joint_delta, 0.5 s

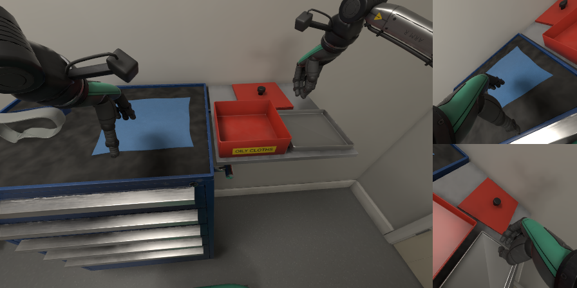R joints 96 56 -74 85 -103 85 -152, 576 -308 1048, -25 0 -97, 97 -1 -25, 10, tips 15 36 122, 21 60 124, 4 62 125, -12 64 122, -28 66 110. L joints 73 57 -49 134 60 -99 63, 434 163 1057, 0 0 -100, -100 0 0, 96, tips 15 12 123, 21 -106 124, 4 -106 125, -13 -107 122, -28 -104 102. Torso joints 252. Base. Head -6 39. Camera 136 -8 1306, 70 -7 -71, -10 -100 1

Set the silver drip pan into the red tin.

R477496492476489465484508t500494502i500504501m500501501r500500500l500500500 B500500500
